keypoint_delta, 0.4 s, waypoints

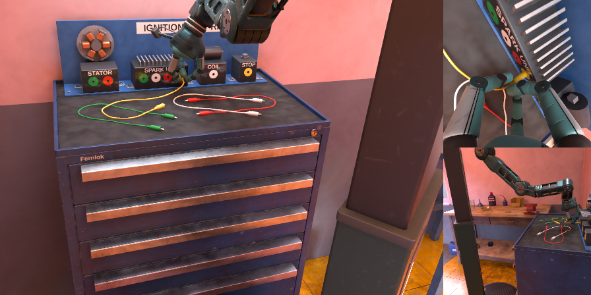R -96 406 1216, -17 90 39, 64 -21 74, 15, tips 0 -18 152, -10 -6 134, -16 9 152. Base. Camera 1418, 2 47 88, 100 -5 0

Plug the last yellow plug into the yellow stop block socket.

R501491497504500503498502496t500500500i525514519m500500499 B500500500
